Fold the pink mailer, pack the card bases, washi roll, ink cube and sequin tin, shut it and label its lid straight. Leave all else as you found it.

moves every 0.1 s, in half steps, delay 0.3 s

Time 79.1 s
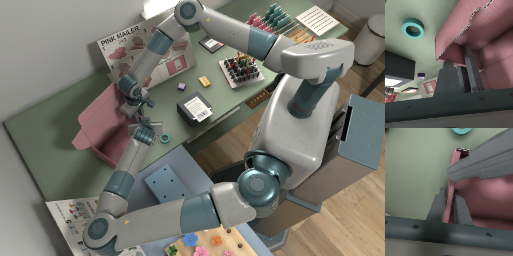C562 R448792416501600500443501418020e504682463 L459776408495574567400500493000e445713281

hold
hold
hold
hold
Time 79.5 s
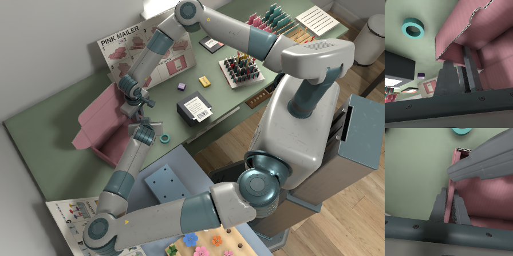C562 R448792416500600501443501418014e504682463 L459776408495574567400500493000e445713281

hold
hold
hold
R499500503
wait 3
R501498502498500501516
hold
hold
R501500502
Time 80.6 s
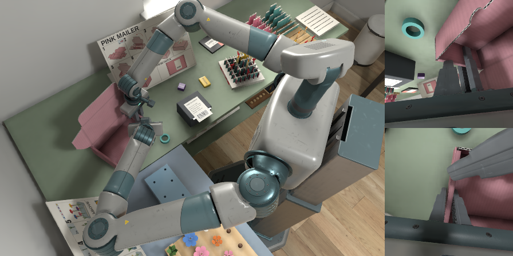C562 R447792416500600500443501418014e504682463 L459776408495574567400500493000e445713281

R501486502
R501456502
R501422502 L500522489
R503396501 L501494474
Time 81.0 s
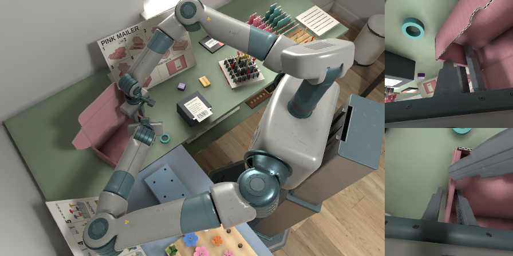C562 R447791416500600500443500418030e504682464 L459776408495574567400500493000e445713281

R517392511500506500511 L508466457486492497530e495456487
R549406529500516500500e542424540 L523438447473484491500
R584428550500526500522 L544436452455470482540
R609454571498532501500 L564466464434454471540
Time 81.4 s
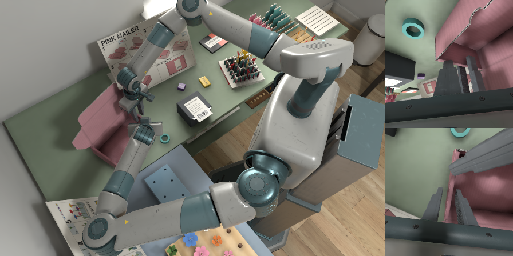C562 R447781417500600500443500418030e506675465 L459776407495575566400501492000e445713280

R622476583496536501514 L575510477420440467517
R625486587496540499500e601468595 L576552481415436471500e491466703
R627488586496540499513e607472591 L566578482425444480500
R627486581496540499500e618496597 L544590486449462489500
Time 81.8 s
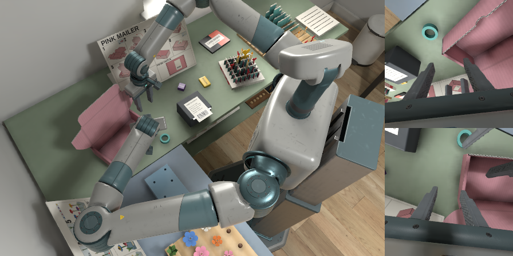C562 R458767423499600500433499426053e516661475 L465768398495588548403507475070e442700287

R627486581497540499513e628514600 L524578489473480495500
R627486580497540499500e639538601 L510550492
R624488583497540499512e648540591
R621490588497542499500e660550584
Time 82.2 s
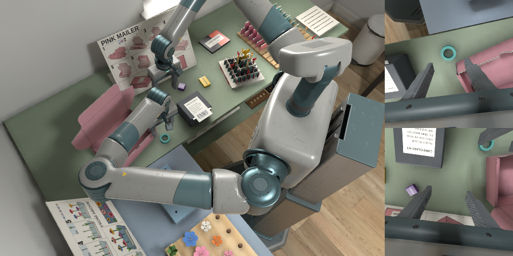C562 R480764439497600497417496444080e535656493 L476779396500600505418502442072e441698316

R618492596497544499510e671560574 L502500499
R612496602497544499500e674560558
R603500609497546499507e674558541
R593506615496548499500e673568526
